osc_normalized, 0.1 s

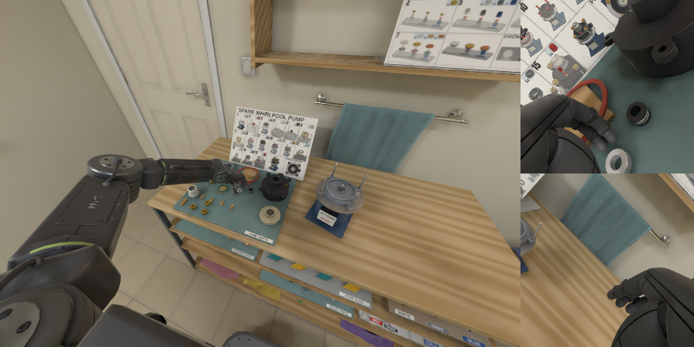R 419 -384 383, 0 0 -100, 100 0 0, 81, tips 13 -10 103, 18 89 104, 3 90 105, -11 90 102, -24 88 86. L 623 285 25, -1 0 -100, -97 24 1, 34, tips 12 -16 105, 20 -63 106, 5 -63 106, -8 -33 56, -18 -33 50. Base. Head 18 42. Camera 133 25 614, 71 23 -67, 31 -95 0

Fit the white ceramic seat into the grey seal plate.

[0.000, 0.000, 0.000, 0.000, 0.000, 0.000, -1.00, 0.000, 0.000, 0.000, 0.000, 0.000, 0.000, 0.000, 0.000, 0.000, 0.000, 0.000, 0.000, 0.000, 0.000, 0.000, 0.000, 0.000, 0.000, 0.000, 0.000, 0.000, 0.15, 0.000, 0.000, 0.000, 0.000, 0.000, 0.000, 0.000, 0.000, 0.000, 0.000, 0.000, 0.000, 0.000, 0.000, 0.000, 0.000, 0.000, 0.000, 0.000, 0.000]
